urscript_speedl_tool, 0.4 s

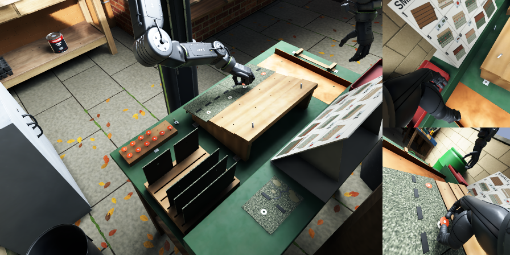R 172 717 831, 17 98 -7, 98 -18 -12, 8, tips 15 25 90, 15 52 92, 5 38 55, -8 35 49, -18 34 45. L 543 588 835, -22 94 26, -32 -32 89, 60, tips 12 -3 105, 18 -75 105, 3 -76 105, -10 -76 102, -23 -76 91. Base. Camera 1625, -6 76 65, 100 8 0

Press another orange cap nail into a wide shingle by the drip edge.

speedl(in_tool([-0.002, -0.001, 0.041, 0.04, -0.12, 0.01]), a=5) # right
rq_move(255) # right
set_thumb([0.000, -0.002, 0.001]) # right
set_index([0.001, 0.002, 0.003]) # right
set_middle([0.000, 0.001, -0.006]) # right
set_ring([0.000, 0.003, -0.005]) # right
set_little([0.000, 0.002, -0.002]) # right
speedl(in_tool([0.000, 0.000, 0.000, 0.00, 0.00, 0.00]), a=5) # left
rq_move(65) # left
set_thumb([0.000, 0.000, 0.000]) # left
set_index([0.000, 0.000, 0.000]) # left
set_middle([0.000, 0.000, 0.000]) # left
set_ring([0.000, 0.000, 0.000]) # left
set_little([0.000, 0.000, 0.000]) # left
set_base([0.000, 0.000, 0.000])
